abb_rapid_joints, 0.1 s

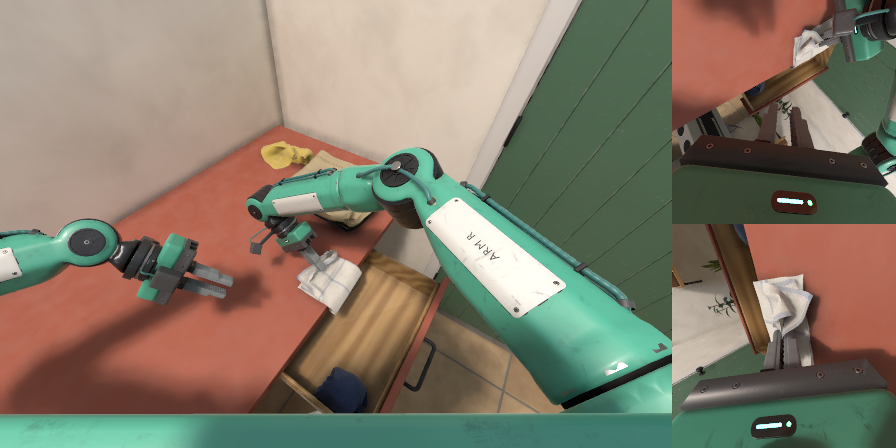R joints 85 -17 -126 51 117 -106 -82, 519 45 849, -41 -60 -68, 38 57 -73, 2. L joints 87 82 -105 132 121 -43 61, 388 218 980, 0 -76 -65, 54 -55 64, 18. Torso joints 655. Base. Head 0 48. Camera 134 3 1444, 67 0 -75, 0 -100 0
T_ROB_R: MoveAbsJ [85.3,-17.1,-126.4,51.5,116.7,-106.4,-81.9], vmax, fine, tool0;
T_ROB_R: g_MoveTo 2.4;
T_ROB_L: MoveAbsJ [87.0,82.0,-105.3,132.0,120.6,-43.1,60.6], vmax, fine, tool0;
T_ROB_L: g_MoveTo 17.8;
Set_torso [654.7];
Set_base [0.0,0.0,0.0];
Set_head [-0.1,48.1];

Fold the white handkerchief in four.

T_ROB_R: MoveAbsJ [85.3,-17.1,-126.4,51.4,116.8,-106.5,-81.9], vmax, fine, tool0;
T_ROB_R: g_MoveTo 17.4;
Set_head [-0.2,48.1];
